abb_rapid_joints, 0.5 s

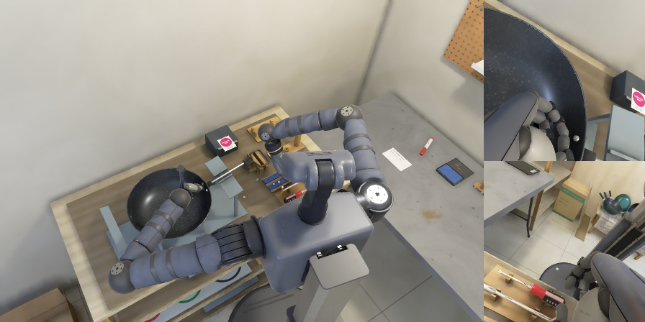R joints 97 19 -118 88 -59 96 53, 432 -144 159, 4 -20 -98, -98 -21 0, 12, tips 18 28 106, 17 66 108, 7 44 74, -10 41 66, -21 39 59. L joints 18 72 -35 129 47 -50 126, 476 222 183, 28 -79 -54, -65 -57 50, 0, tips 17 -40 105, 20 -51 107, 6 -44 68, -10 -42 60, -21 -40 55. Torso joints 728. Base. Camera -417 386 1478, 58 -22 -78, -33 -94 2
T_ROB_R: MoveAbsJ [96.9,19.0,-118.1,87.9,-59.1,96.2,53.1], vmax, fine, tool0;
T_ROB_R: g_MoveTo 11.7;
T_ROB_R: Set_thumb [17.6,28.1,106.1];
T_ROB_R: Set_index [17.3,66.0,107.9];
T_ROB_R: Set_middle [6.7,43.6,74.0];
T_ROB_R: Set_ring [-9.5,40.7,66.2];
T_ROB_R: Set_little [-21.4,38.6,59.5];
T_ROB_L: MoveAbsJ [18.3,72.2,-35.5,129.0,47.0,-49.8,125.9], vmax, fine, tool0;
T_ROB_L: g_MoveTo 0.0;
T_ROB_L: Set_thumb [17.0,-39.5,105.4];
T_ROB_L: Set_index [19.9,-51.0,107.4];
T_ROB_L: Set_middle [6.5,-44.1,68.0];
T_ROB_L: Set_ring [-9.8,-41.7,60.3];
T_ROB_L: Set_little [-21.2,-40.0,54.5];
Set_torso [728.1];
Set_base [0.0,0.0,0.0];

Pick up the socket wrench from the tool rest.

T_ROB_R: MoveAbsJ [89.4,15.3,-120.3,82.7,-63.2,91.3,52.4], vmax, fine, tool0;
T_ROB_R: g_MoveTo 11.6;
T_ROB_R: Set_thumb [17.5,28.8,106.1];
T_ROB_R: Set_index [17.2,66.0,107.8];
T_ROB_R: Set_middle [6.6,43.7,74.0];
T_ROB_R: Set_ring [-9.5,40.7,66.3];
T_ROB_R: Set_little [-21.1,38.7,59.2];
T_ROB_L: MoveAbsJ [18.3,72.2,-35.5,129.1,46.9,-49.9,126.0], vmax, fine, tool0;
T_ROB_L: Set_thumb [17.7,-41.1,104.6];
T_ROB_L: Set_index [20.2,-49.2,106.5];
T_ROB_L: Set_middle [6.5,-44.1,68.1];
T_ROB_L: Set_ring [-9.9,-41.8,59.7];
T_ROB_L: Set_little [-21.6,-39.9,54.6];
